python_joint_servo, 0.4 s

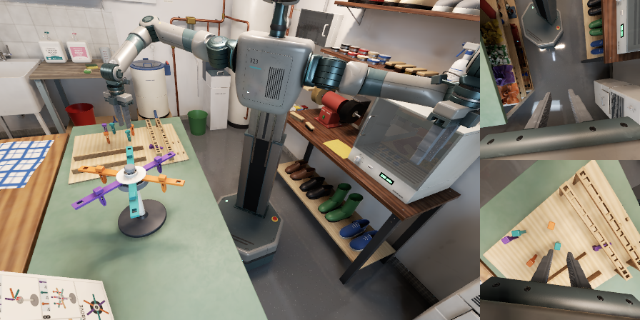R joints 68 106 -94 112 86 -65 6, 298 -653 1003, 0 1 -100, -3 100 1, 35. L joints 108 93 -81 119 -77 115 -106, 361 551 1274, -1 0 -100, -70 71 1, 44. Torso joints 864. Base. Camera 1033 217 1595, -76 -24 -60, -37 92 10
right.servo_j([1.194, 1.843, -1.641, 1.957, 1.504, -1.129, 0.097])
right.gripper.move(0.035)
left.servo_j([1.893, 1.617, -1.415, 2.070, -1.342, 2.002, -1.858])
left.gripper.move(0.044)
torso.move(0.864)
base.move(0.000, 0.000, 0.000)

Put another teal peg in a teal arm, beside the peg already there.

right.servo_j([1.196, 1.850, -1.698, 1.935, 1.491, -1.076, 0.067])
left.servo_j([1.891, 1.619, -1.417, 2.073, -1.344, 1.998, -1.859])
torso.move(0.865)
